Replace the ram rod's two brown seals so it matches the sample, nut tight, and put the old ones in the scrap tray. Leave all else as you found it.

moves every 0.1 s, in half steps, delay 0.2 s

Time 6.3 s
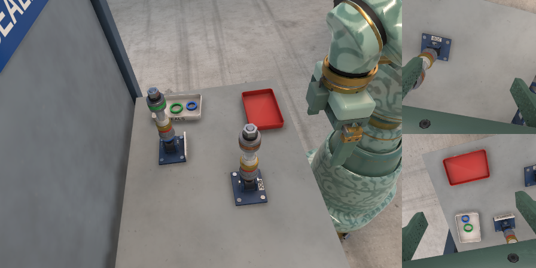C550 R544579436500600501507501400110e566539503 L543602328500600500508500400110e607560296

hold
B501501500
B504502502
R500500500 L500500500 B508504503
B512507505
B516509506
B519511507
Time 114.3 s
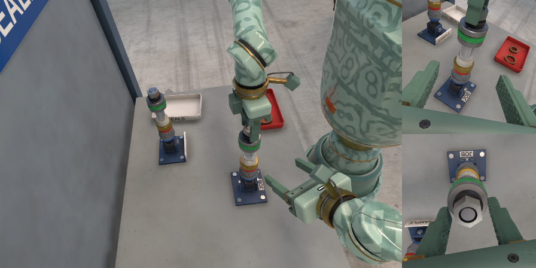C550 R513629356500600500546500411046e522571428 L528631329456542580588500548072e617585264

R500500500500386502500
R502500500500386502500
R502500500500386502500
R500500502498388502500
R500500500498388502500
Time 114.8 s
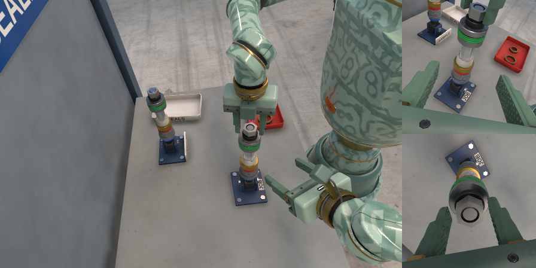C550 R513629356500600500600500500046e521581428 L528631329456542580588500548072e617585264

R500500500500386502500
R502500500500388502500
R502500502500386502500
R500500502500386502500
R500500500500388500500
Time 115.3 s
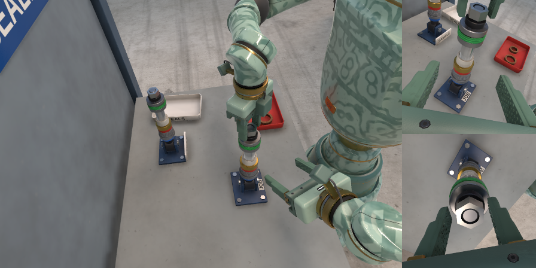C550 R513629356500600500547500588046e522590427 L528631329456542580588500548072e617585264

R502500500500388500500e502512496
R502500500498386502500e496498502
R500498502498386502500e498498504
R500498502498388502500e500502500
R502500500498394500460e500500500
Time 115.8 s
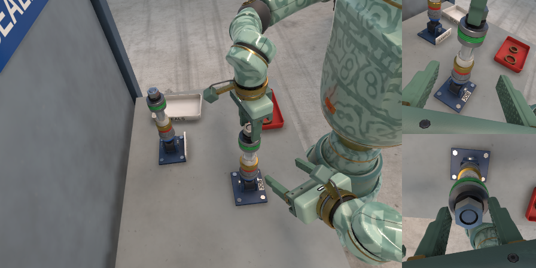C550 R513629356500600500443500582046e522593426 L528631329456542580588500548072e617585264

R502500500500434500460
R500498502500478502468
hold
R498498502500510500500
R498498502500550500500
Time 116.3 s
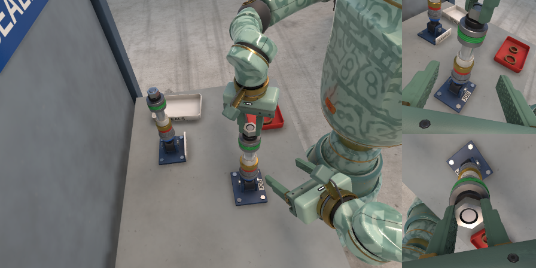C550 R513629356500600500406500534029e522593426 L528631329456542580588500548072e617585264

R498498502500592500500
R500498502502612498500
R500498502502616498500
R500498502500616498500
R500498500500616498500
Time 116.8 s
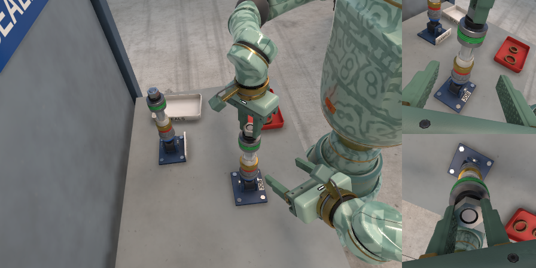C550 R513629356499600500449500586029e521586427 L528631329456542580588500548072e617585264

R500498500500616498500
R500498500500616498500
R500498500500616498500
R500498500500616498500
R500498500500614496500
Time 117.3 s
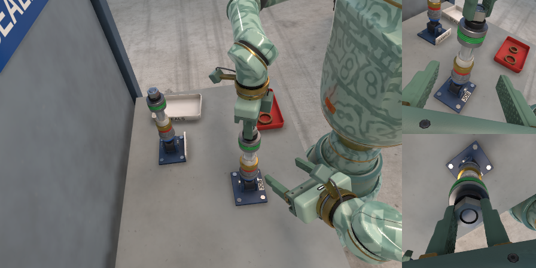C550 R513629357499600500553500585029e521575428 L528631329456542580588500548072e617585264

R500498498500614496500
R500498498500614498500
R500498498500614498500
R500498498500614498500
R500498498500614496500
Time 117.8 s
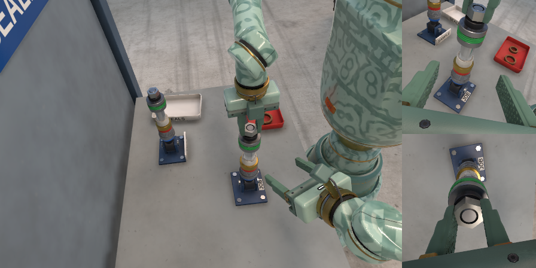C550 R513629357499600500600501492029e523566428 L528631329456542580588500548072e617585264

R500498498500612496500e504492496
R500498498500614496500e498506498
R500498498500614496500e500502500
R500498498498614498500e498502500
R500498498498614498500e498502500
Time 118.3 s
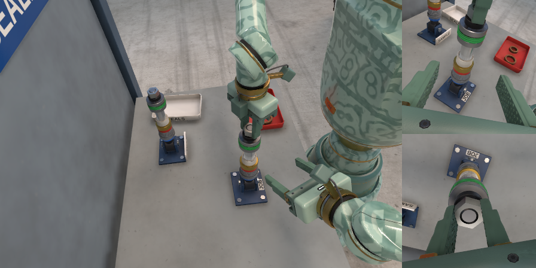C550 R513629357499600501539501408029e525562427 L528631329456542580588500548072e617585264

R500498498498616498500
R500498498498614498500
R500498498498604498500
R500498498498566498500
hold
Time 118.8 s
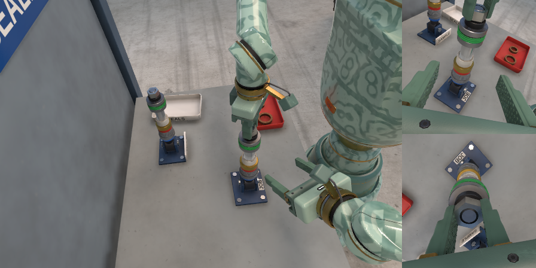C550 R513629357499600501430500428029e527557425 L528631329456542580588500548072e617585264

hold
hold
R500498498498500498517
hold
hold
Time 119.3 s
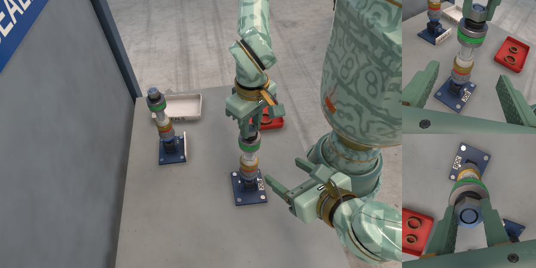C550 R513629356500600500423500436046e528557425 L528631329456542580588500548072e617585264

hold
R502498502500474500500
R502500502500428502500
R500500502500396502500
R500500500500386502500
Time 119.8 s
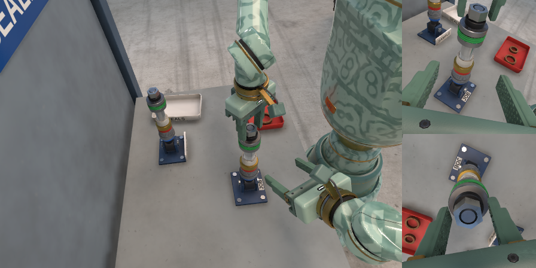C550 R513629356500600500442500419046e526559426 L528631329456542580588500548072e617585264

R500500500500386500500
R500498502500388500500
R500498502498386502500
R502500500498386502500
R502500500500388502500
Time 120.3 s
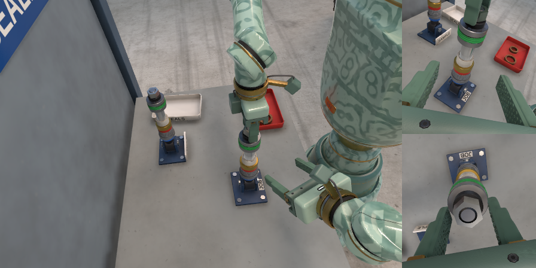C550 R513629356500600500536500407046e522570428 L528631329456542580588500548072e617585264

R500500500500388502500
R500500502500386500500
R500500502500388500500
R502500500500388502500
R502500500498386502500
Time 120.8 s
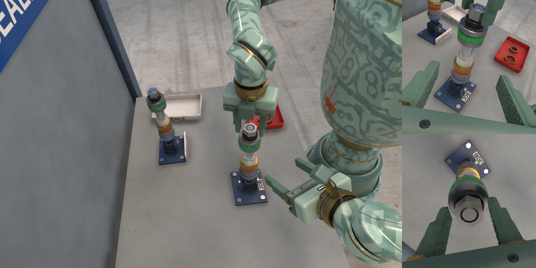C550 R513629356500600500600500499046e521580428 L528631329456542580588500548072e617585264

R502500500498386502500
R500500502500388502500
R500498502500386502500
R500500500500386502500
R502500500500388502500
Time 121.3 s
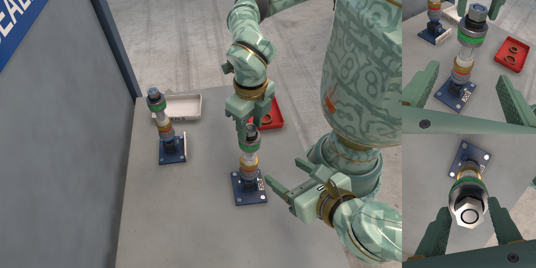C550 R513629356500600500556500583046e522589427 L528631329456542580588500548072e617585264

R502500500498386502500e503522494
R500500500498388500500e500510498
R500500502500386502500e500502500
R500498500498386502500e500496500
R502498500498388500500e500498500
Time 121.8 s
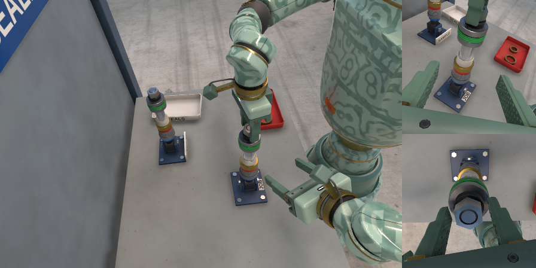C550 R513629356500600500443500582046e522593426 L528631329456542580588500548072e617585264

R502498502500412502460e498496502
R500500500500460502460
R500500500500490500466
hold
R498500502500528500500
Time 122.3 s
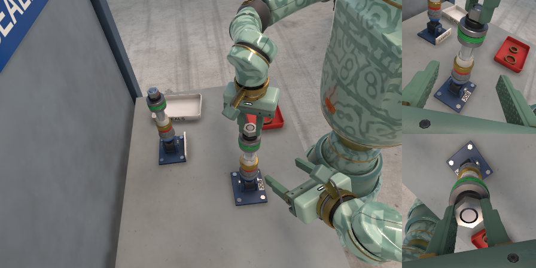C550 R513629356500600500406500534029e522593426 L528631329456542580588500548072e617585264

R498500502500574500500
R498500502500606498500
R498500500500616498500
R498500500500616498500
R498500500500616498500
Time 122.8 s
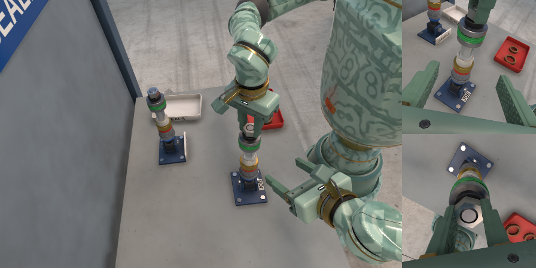C550 R513629356499600500449500586029e521586427 L528631329456542580588500548072e617585264

R500500500500616498500
R500500500500616498500
R500500500500616496500
R500500500500616496500
R500500500500614498500
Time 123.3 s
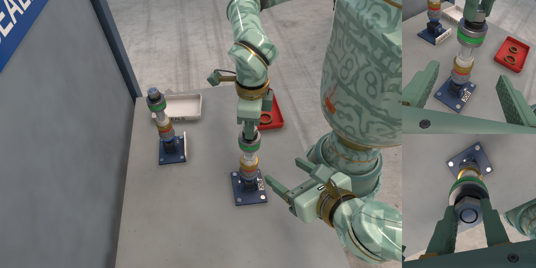C550 R513629356499600500543501590029e521576428 L528631329456542580588500548072e617585264

R500500500500616498500
R500500500500616496500
R500500498500614496500
R500500498500612496500
R500500498500614496500
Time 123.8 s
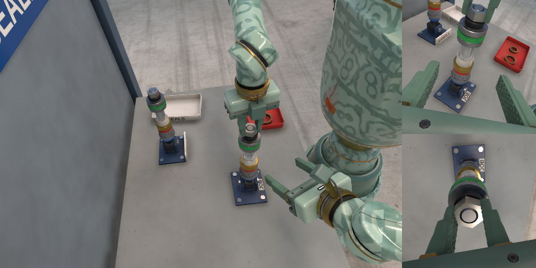C550 R513629357499600500600501503029e523567428 L528631329456542580588500548072e617585264

R500500498500614496500e507486495
R500500498500614496500e502498502
R500500498500614496500e502498500
R500500498498614498500e498502500
R500500498498614498500e495508506
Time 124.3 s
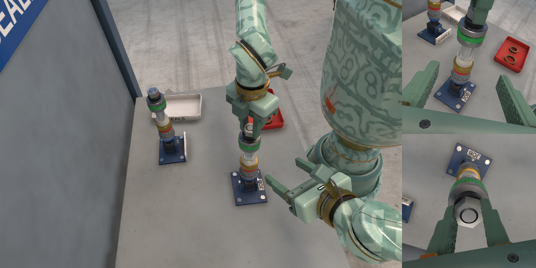C550 R513629357499600501549501413029e525562427 L528631329456542580588500548072e617585264

R500500498498614498500e495508506
R500500498498614498500
R500500498498614498500
R500500498498588498500
R500500498498542498500
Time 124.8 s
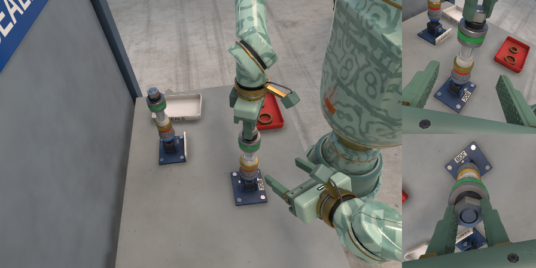C550 R513630357499600501436500423029e526560426 L528631329456542580588500548072e617585264

hold
hold
R500498498498498498517
hold
hold
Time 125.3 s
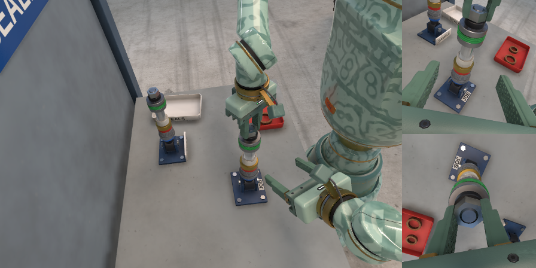C550 R513630357499600500423500436029e527558426 L528631329456542580588500548072e617585264

hold
R502500502500492500500
R502500500500452502500
R500500500500408502500
R500500502500388500500
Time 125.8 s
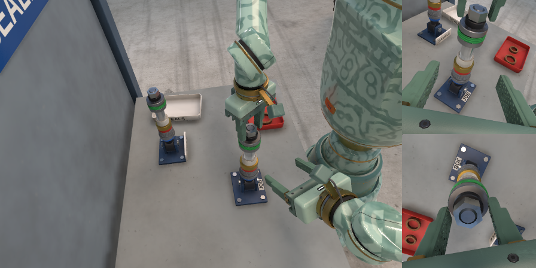C550 R513630356500600500428500430046e526560426 L528631329456542580588500548072e617585264

R500498502500388500500
R500498502498388502500
R502500500498386502500
R502500500500388502500
R500500500500386502500
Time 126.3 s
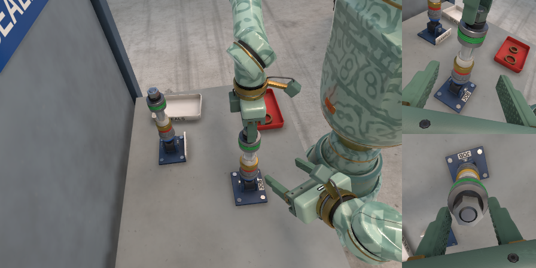C550 R513629356500600500535500407046e522570428 L528631329456542580588500548072e617585264

R500500500500386502500
R500500502500388502500
R502500502500386500500
R502500502500386500500
R500500500498388502500
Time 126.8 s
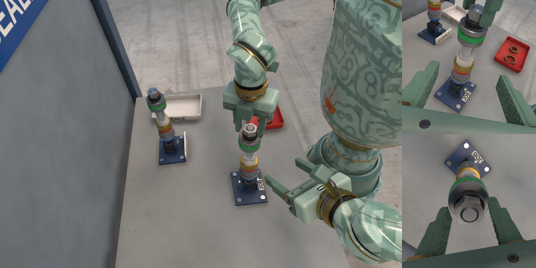C550 R513630356500600500599500489046e521580428 L528631329456542580588500548072e617585264

R500500500498388502500
R500500500500386502500e507540491
R502500500500386502500
R502500500500388502500
R500500502498388502500
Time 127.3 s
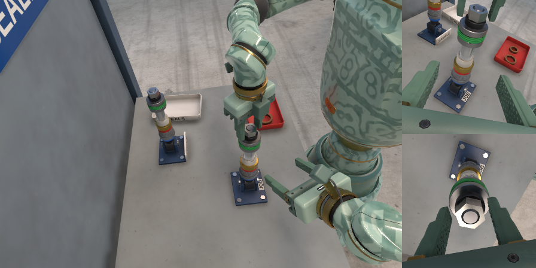C550 R513630356500600500556500583046e522590426 L528631329456542580588500548072e617585264

R500498502498386502500e500508498
R502498500500386502500e500498500
R502498500500386502500e500500498
R502500500498386502500e500502500
R500500500498386502500e500498502
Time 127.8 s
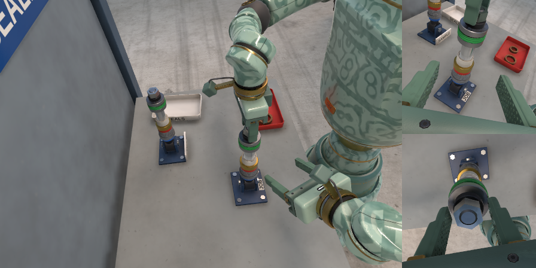C550 R513630356500600500453500588046e523594425 L528631329456542580588500548072e617585264

R500500502500394500460e500498500
R500498502500434500460
R498498502500478502469
hold
R498498500500510500500
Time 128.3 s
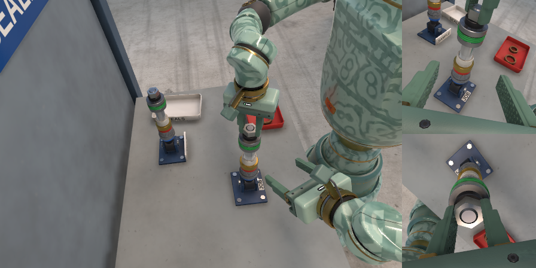C550 R513630356500600500406500534030e523594425 L528631329456542580588500548072e617585264

R498498500500550498500
R498498500500592498500
R498498500500612498500
R498498500500616498500
R498498500500618498500
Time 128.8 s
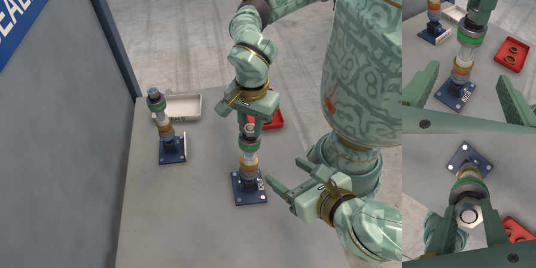C550 R513630356499600500439499579029e521589427 L528631329456542580588500548072e617585264

R498498500500618498500
R498498500500618498500
R498498500500616498500
R498498500500618498500
R500498500500618498500
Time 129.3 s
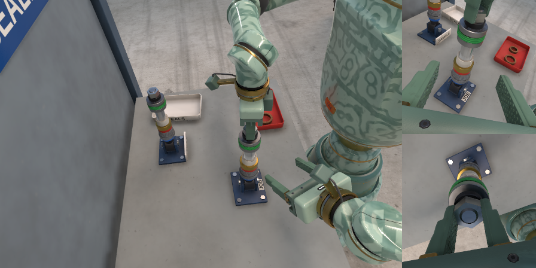C550 R513630356499600501532500595029e521578428 L528631329456542580588500548072e617585264

R500498500500618498500
R500498500500616498500
R500498500500616498500
R500498500500616498500
R500498498500616498500
